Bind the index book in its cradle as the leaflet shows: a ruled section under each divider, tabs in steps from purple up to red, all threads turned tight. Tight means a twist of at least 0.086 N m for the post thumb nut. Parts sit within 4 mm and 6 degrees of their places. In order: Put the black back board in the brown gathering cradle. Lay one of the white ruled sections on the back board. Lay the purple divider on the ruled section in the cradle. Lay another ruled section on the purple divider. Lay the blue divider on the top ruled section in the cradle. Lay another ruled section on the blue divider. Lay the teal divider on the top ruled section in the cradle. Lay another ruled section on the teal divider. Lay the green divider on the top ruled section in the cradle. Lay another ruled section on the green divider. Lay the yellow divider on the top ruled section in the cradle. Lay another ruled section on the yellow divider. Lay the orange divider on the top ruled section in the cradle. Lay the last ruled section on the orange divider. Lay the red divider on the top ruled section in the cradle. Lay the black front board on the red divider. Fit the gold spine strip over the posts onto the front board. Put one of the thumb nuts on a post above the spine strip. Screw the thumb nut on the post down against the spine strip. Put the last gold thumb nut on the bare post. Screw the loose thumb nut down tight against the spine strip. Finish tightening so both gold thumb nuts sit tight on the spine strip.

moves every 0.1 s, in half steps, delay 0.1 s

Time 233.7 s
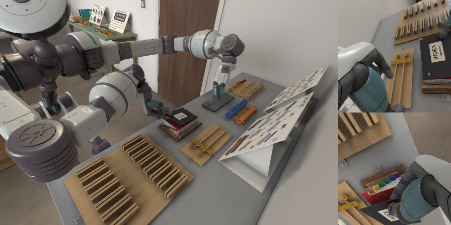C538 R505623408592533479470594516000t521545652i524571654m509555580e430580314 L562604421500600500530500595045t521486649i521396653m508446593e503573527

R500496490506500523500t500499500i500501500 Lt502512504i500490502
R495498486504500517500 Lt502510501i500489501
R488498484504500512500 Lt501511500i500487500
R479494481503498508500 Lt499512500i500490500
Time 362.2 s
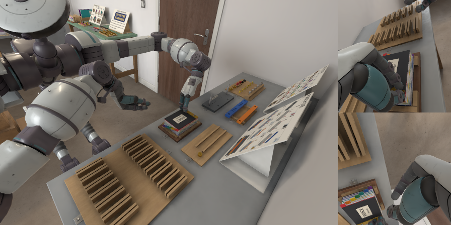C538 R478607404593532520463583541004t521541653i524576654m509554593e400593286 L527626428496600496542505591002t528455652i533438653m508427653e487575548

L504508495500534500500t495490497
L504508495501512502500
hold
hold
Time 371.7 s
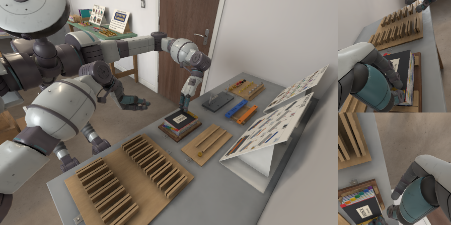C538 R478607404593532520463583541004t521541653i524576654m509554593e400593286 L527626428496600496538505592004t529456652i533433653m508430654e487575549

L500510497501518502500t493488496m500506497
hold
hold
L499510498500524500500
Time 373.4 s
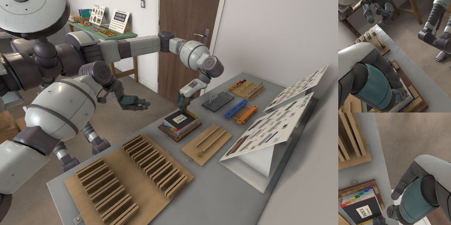C538 R478607404593532520462583541004t521541653i524576654m509554593e400593286 L527627428494600499582505557004t534456652i532434652m508430653e498571534

L502506499t498503500i500496501m500496500
Lt494507500i500489501m500493500
Lt489510501i501485502m500492501
Lt487510501i501484502m501494501
Lt488508501i501494501m501496501
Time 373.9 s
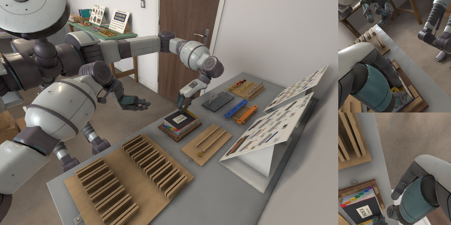C538 R478608404593532520462583541004t521541653i524576654m509554593e399593286 L527627428494600499582505557018t529462652i532425653m508424653e498571534

Lt495502501m501496501
Lt500498501
L500500500t503495500i500502500m500496501
Li500502501m500497502
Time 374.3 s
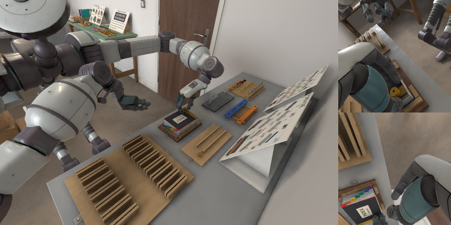C538 R478608404593532520462583541004t521541653i524576654m509554593e400593286 L527627428494600499582505557027t520467653i533419654m509421654e498571534

hold
L498500501502494499500
L498496501504460495500
L499494498505422489500i500500499
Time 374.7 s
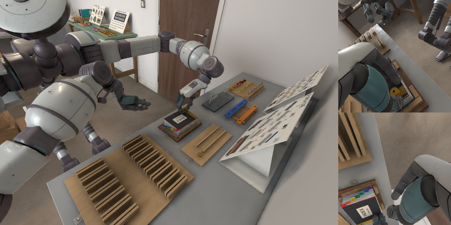C538 R478608404593532520462583541004t521541653i524576654m509554593e400593286 L527627428495600500579504561025t521465653i533420655m509419655e496572537

L497494500503406490500
L498496501499404496500
L502498499496408498500m500501499
L502498499496416498500
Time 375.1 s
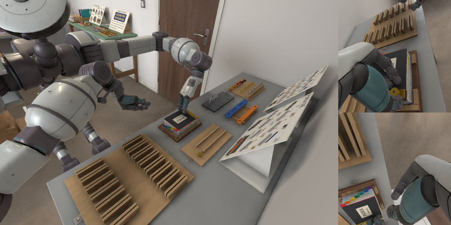C538 R478607404593532520462583541004t521541653i524576654m509554593e399593286 L527626428499600502522498598025t521464653i533420654m509418656e484575552

L502498499496440498500m500503498
L503498500496472498500m499505498
Lm499507497
Lm498508497
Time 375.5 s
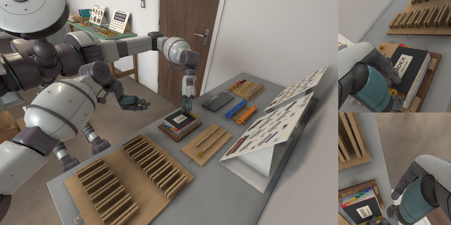C538 R477607404593532520463583541004t521541653i524576654m509554593e399593286 L527626427499600500488500599027t521464653i533420654m510414656e480576555

Lt500501500i500499500m498507497
L505502504497498500500t500497500i500502500m498504498
L506508505491498501500i500504500
L507510507490500503500m499503499
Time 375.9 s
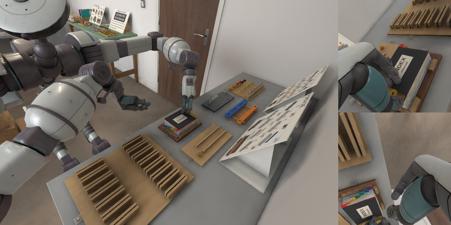C538 R478607404593532520463583541004t521541653i524576654m509554593e400593286 L527626427499600498488502599026t521464653i533421654m510415655e479577557

Lt500502500i500504500m499503499
L504512502498502501500i500504500m500500499
L504512499500502500500i500504500m500499500
Li500504500
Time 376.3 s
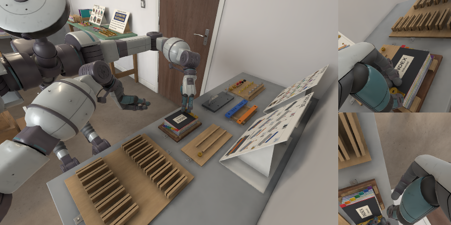C538 R478607404593532520463583541004t521541653i524576654m509554593e400593286 L527626428498600495489505599020t523462652i533426654m509417654e478577557

L503510500t498504501i500504500
Li500504500
Li500504500
Li500504500
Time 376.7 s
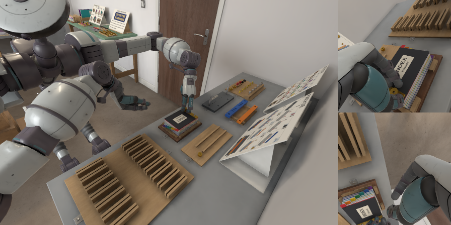C538 R478607404593532520463583541004t521541653i524576654m509554593e400593286 L527626428498600495488505599018t524462652i534431654m509416654e478577557

hold
L501512502499522498500t498497500i500502499m500503499
L501512502500546500500t499490498i499504498m500507498
L504512499498558501500t499485496i498506497m500509497
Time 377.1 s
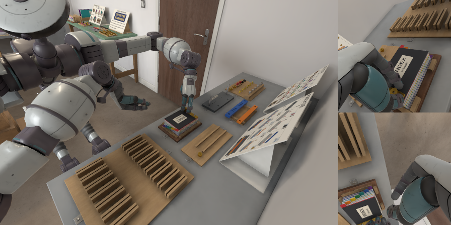C538 R477607404593532520463583541004t521541653i524576654m509554593e400593286 L527626428498600495495505600016t524462652i534434654m509417654e479577556

L505512497498562501500
L502512496500564500500t498489497i499505498m500504499
L504510495500562500500
L505510494500542503500i499505499m500503500
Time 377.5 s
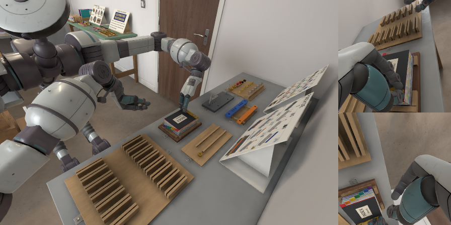C538 R477607404593532520463583541004t521541653i524576654m509554593e400593286 L527626429496600497543505590002t527454651i532438652m509425652e489575547

L504510492500518503500
Lt495492498
hold
Lt496493498i500503498
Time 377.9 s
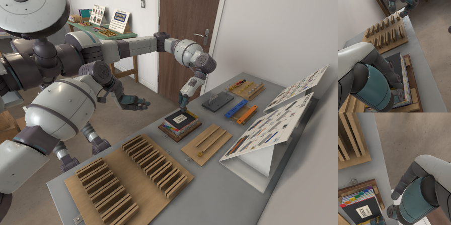C538 R477607404593532520463583541004t521541653i524576654m509554593e400593286 L527626429494600497555505584001t529454651i532438653m509426652e491575544

Lt498497499i500501499m500501500
Lt500501500i500499500m500499500
hold
L504510495t499501500m500498500
Lt498501500i500499500
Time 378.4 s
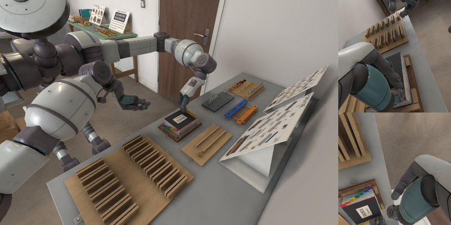C538 R478607404593532520463583541004t521541653i524576654m509554593e400593286 L527626428495600497555505583004t530455651i533437653m509425652e491575544

Lt498503500i500497500m500497500
Lt496508501i500491500m500493500
L502508496t492514502i501482501m500492501
Lt489518503i500480501m500494502
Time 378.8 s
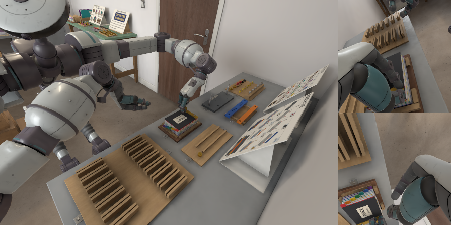C538 R478607404593532520463583541004t521541653i524576654m509554593e399593286 L527627428494600497555505583014t530458650i533428653m509419653e491575544

Lt487519503i501488501
Lt494507502i500497501m500500501
Lt500498500
Lt503493500i500501500m500500501
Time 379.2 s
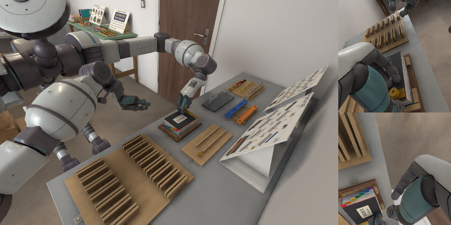C538 R478607404593532520462583541004t521541653i524576654m509554593e400593286 L527627428494600497555506583036t519473654i533416655m509417654e491575544

hold
L500502500502500499500t501496500
Lm500499501
hold
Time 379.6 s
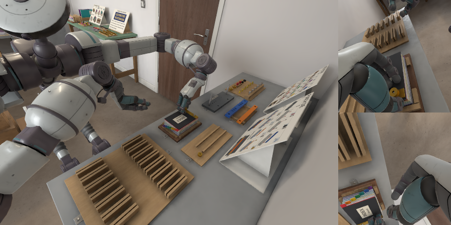C538 R478608404593532520462583541004t521541653i524576654m509554593e400593286 L527627428495600497555505583030t521467653i533417654m509417654e491575544

hold
L503498498504464495500t500498500i500502500m500502500
L505492497509428491500i500501500m500501500
L503492500507418493500t501492498i500503499m500503499
L502494499501418494500t501486497i499506499m500506498
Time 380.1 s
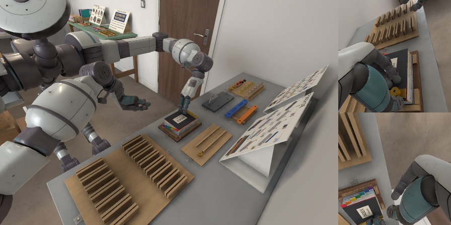C538 R478608404593532520462583541004t521541653i524576654m509554593e400593286 L528626427499600501524500597027t521466653i533418654m509418654e485575551

L502500499494434499500
L504502502488466501500t502486497i499505499m498511497
L508504504488490501500t502485496i500503499m498512496
L510506503493500500500
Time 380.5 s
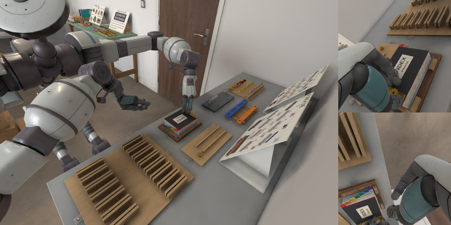C538 R477607404593532520463583541004t521541653i524576654m509554593e399593286 L527626427498600497488503599022t520461652i532425653m511414656e478576557

hold
hold
L507506500499524498500
L507506500499548498500
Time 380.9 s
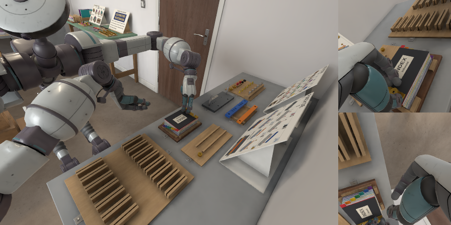C538 R477607404593532520463583541004t521541653i524576654m509554593e400593286 L527626428497600495492505600020t521460652i533426653m511414656e479576556

L508506497500558500500t500487497i500502500m498513496
L505504494500556500500t499488497
L503504493500536500500i500502500
L503504493
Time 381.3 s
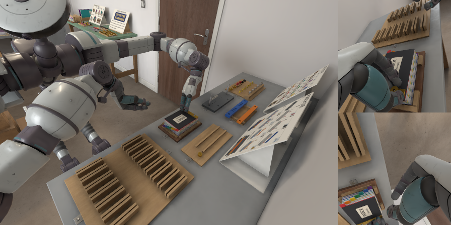C538 R478607404593532520462583541004t521541653i524576654m509554593e400593286 L528626428496600496531505595009t527457652i533427653m509426652e486576550

hold
hold
L503502493500524500500t495489496
L501502492500546500500
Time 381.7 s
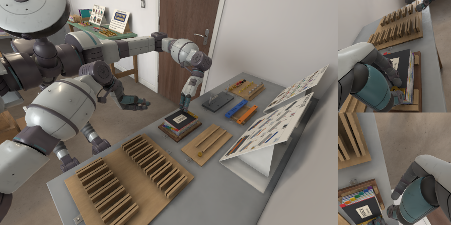C538 R478607404593532520463583541004t521541653i524576654m509554593e400593286 L528626429496600496535505594009t527457652i533427653m509427652e487576548

L501502492500556500500t495487496i500503499m500504499
L500502493500554500500
L498502494501534502500m500503500
Li499504499m500502500
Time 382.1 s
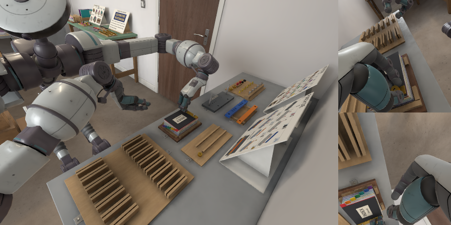C538 R478608404593532520462583541004t521541653i524576654m509554593e400593286 L528626428495600497567505574008t527456652i533427653m509428652e494576540

Lm500501500
hold
Lt495484495i499506499m500503499
Lt496479492i499508497m500506497
Lt496478491i499509497
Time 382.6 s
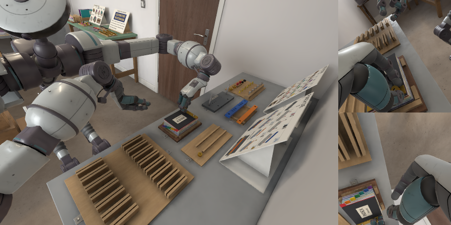C538 R478608404593532520462583541004t521541653i524576654m509554593e400593286 L528627428494600498568505573007t527455652i533428653m508429652e495576539

Lt496476491i499510496m500508497
L499502496m500507498
hold
Li498509497
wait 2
L499502496500524500500
L499502496500548500500
L499502496500556500500e538494446
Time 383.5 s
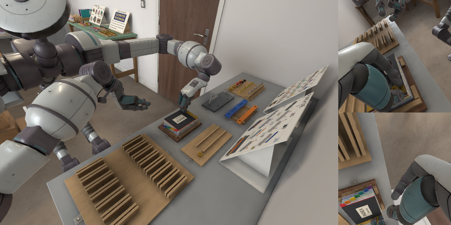C538 R478607404593532520462583541004t521541653i524576654m509554593e400593286 L528626428495600498573505568006t527454652i534428653m508428653e496576538

L498502497500554500500t493478491m500508497
L498502497501534502500
L499502496503512500500
hold
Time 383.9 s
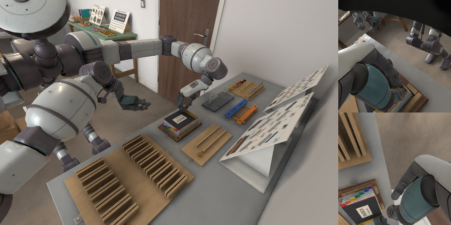C538 R478608404593532520462583541004t521541653i524576654m509554593e400593286 L528627428494600500592506540003t530453652i533429653m508429653e502575529

Lt490480492m500508496
L498502497500502500500t495485495i499506498m500506497
Lt497495498i500502499m500502499
Lt500500499i500499500m500499500
Lt499500500
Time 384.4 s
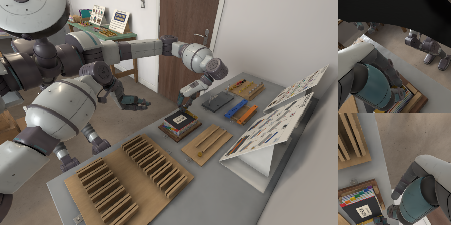C538 R478608404593532520462583541004t521541653i524576654m509554593e400593286 L528627428494600500592505539005t531454652i534429653m508429653e502575529

Lt499500500i500499500m500498500
Lt498500500i500498500
Lt498502499i500496500m500496500
Lt495509500i500490501m500491501
Lt491512501i500488502m501490502
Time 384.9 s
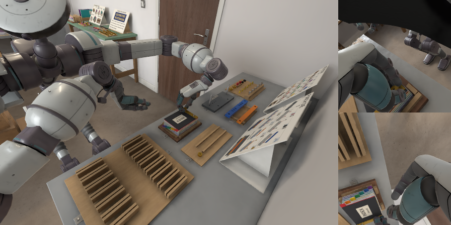C538 R478608404593532520462583541004t521541653i524576654m509554593e400593286 L528627428494600500592505539014t530458651i533424653m508423653e502575529

Lt489513502i500489502m501494502
Lt494506501i500497501m501498501
L500498500t498501501i500501500
hold
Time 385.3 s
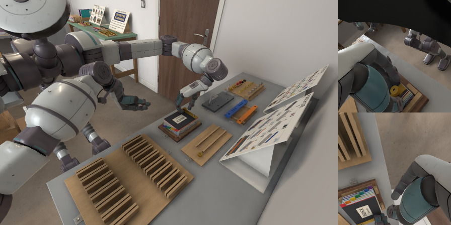C538 R478608404593532520462583541004t521541653i524576654m509554593e400593286 L528627428494600500592505539032t521469653i534415655m509417655e502575528

L500498500
hold
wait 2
L500492500
L500482500
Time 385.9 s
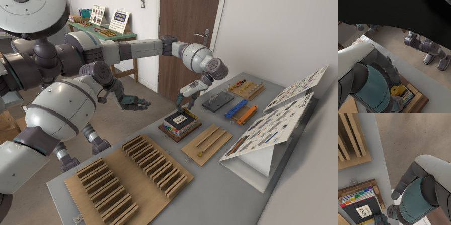C538 R478608404593532520462583541004t521541653i524576654m509554593e400593286 L528626428494600500592505539030t521468654i534417654m509417655e502575528

L502474496500496500500
L503470490500492500500
L503474480500482500500
L505484472502474499500
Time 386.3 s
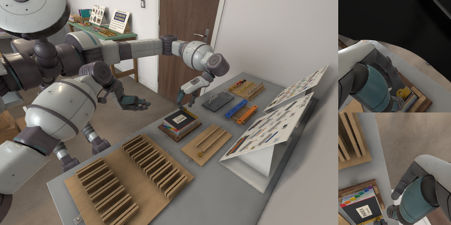C538 R478608404593532520462583541004t521541653i524576654m509554593e400593286 L528621426494600500590505543030t521468654i534417654m509417655e503574528

L506494467502468499500
L508498463500464500500e498492504
L508498463500464500500
L508498463499464498500
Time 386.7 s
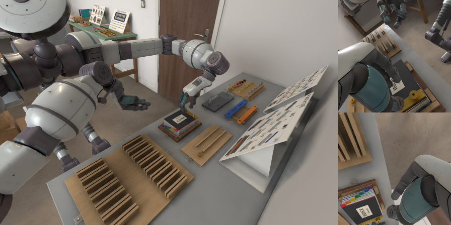C538 R478608404593532520462583541004t521541653i524576654m509554593e400593286 L530619418494600501575504566030t521468654i534417654m509417655e503573528

L508500463499462498500
L509500461499462498500
L509500461499464498500
L508500463499464498500
